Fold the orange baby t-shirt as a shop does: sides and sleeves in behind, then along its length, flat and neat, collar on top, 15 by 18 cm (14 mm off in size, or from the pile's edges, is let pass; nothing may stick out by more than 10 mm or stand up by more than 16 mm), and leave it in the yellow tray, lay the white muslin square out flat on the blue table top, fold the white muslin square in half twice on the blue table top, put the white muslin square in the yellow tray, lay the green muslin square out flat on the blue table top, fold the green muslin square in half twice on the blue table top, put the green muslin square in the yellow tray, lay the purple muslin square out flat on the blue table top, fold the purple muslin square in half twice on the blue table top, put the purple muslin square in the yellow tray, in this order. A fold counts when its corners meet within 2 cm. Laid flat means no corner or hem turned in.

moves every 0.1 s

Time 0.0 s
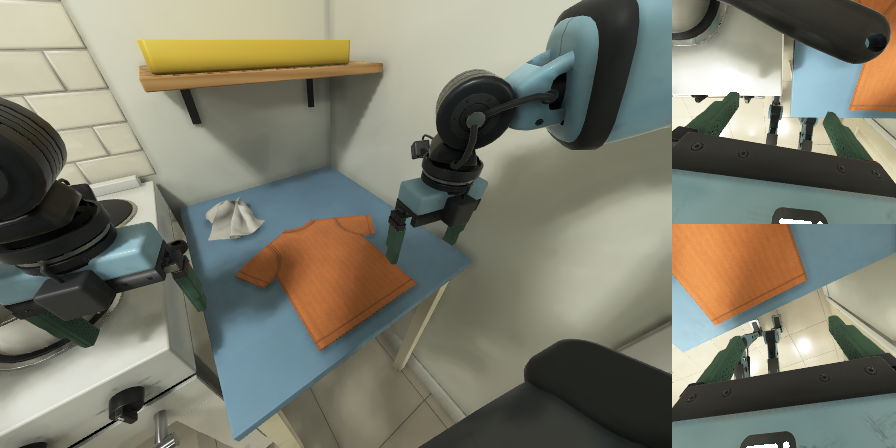C539 R537569317500600500593500536110e604490288 L441568286499600501593500537110e381526239 E478539

hold
R500498500 L500498500
R500493500e502497501 L500493500e500503502
R500487500e503492501 L500487500e501502503
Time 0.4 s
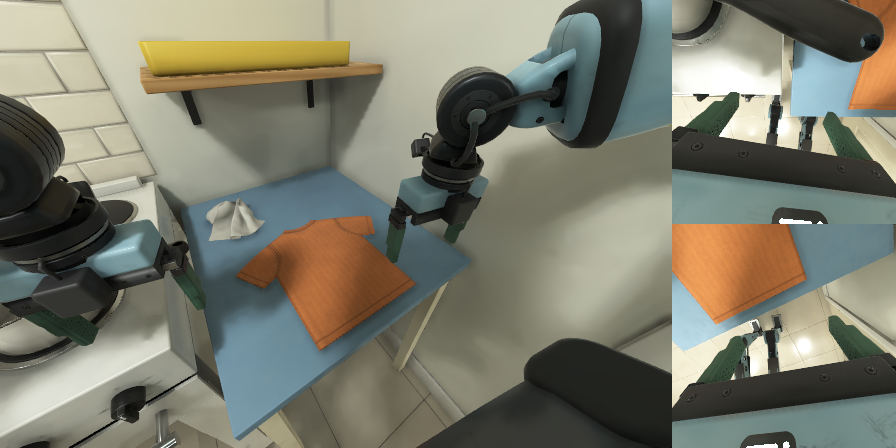C539 R537569317500600500593500536110e604492289 L440567287500600501593500537110e381528240 E478539

R500482500e502486500 L500482500e502496502
R500477500501500500500e502483498 L500477500e503491502
R500473500e503481497 L501473500501500500500e503488502
R500475500e501480498 L500476500e503486500
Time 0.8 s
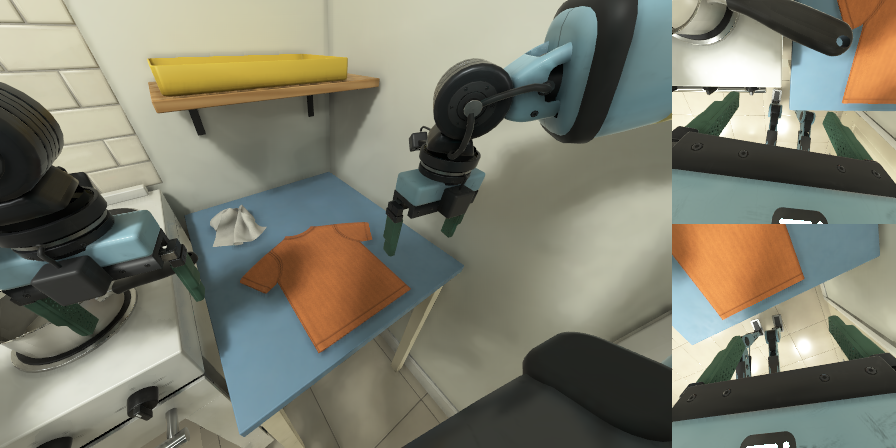C539 R536567319500600501593500537110e605492290 L440566289500600502593500537110e381532243 E478539

R500477500e500479498 L500477500e503484499
R500480500500500500500e500479498 L500479500e503484499
R500479500e500478497 L500479499e503483498
R501478499e500478497 L500478499501500501500e503482498
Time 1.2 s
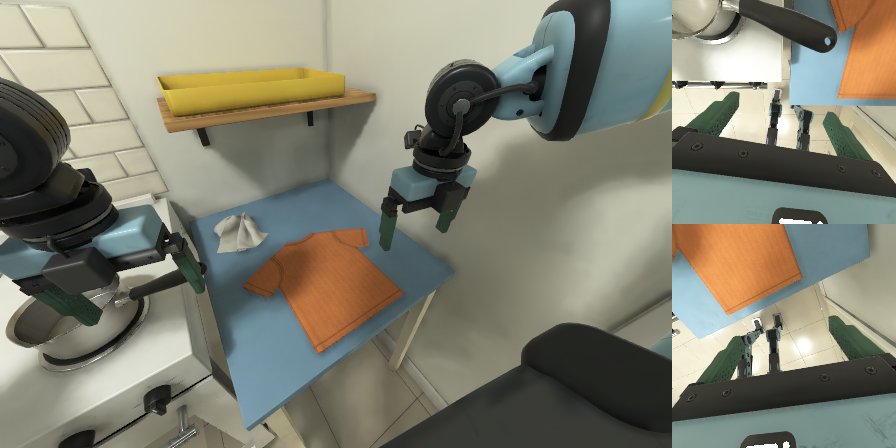C539 R535567322500600501593500536110e603493292 L438566292499600502593500537110e381535245 E478539

R500478499e500477497 L500478500e504481497
R500478500501500500500e499476496 L500479500e504480496
R500478500e499476495 L500478500e504480495
R500478500e499477495 L500478499e505481495
